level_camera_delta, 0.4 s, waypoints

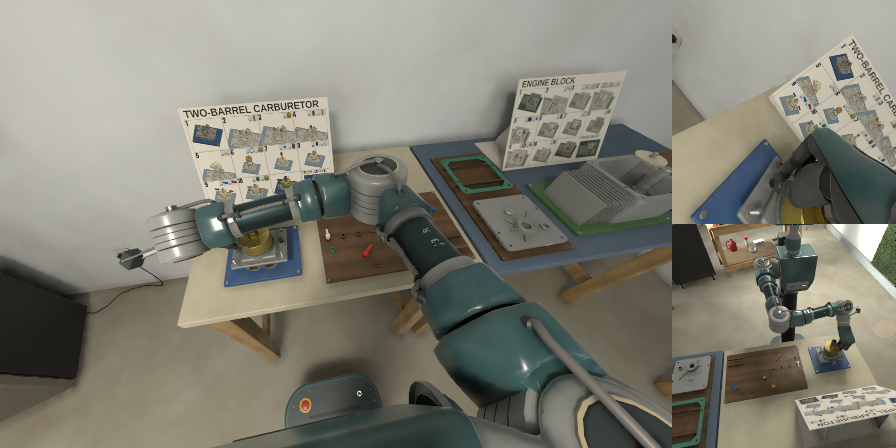R -262 470 307, 15 98 10, -38 -4 92, 0, tips 12 40 124, 17 49 125, 7 43 72, -10 40 63, -21 39 57. Base. Head -10 52. Camera 549, 0 79 62, 100 0 0

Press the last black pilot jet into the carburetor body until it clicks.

R503516500500501499500t504513496i502492497m499500499r500501499l500501499 B500500500
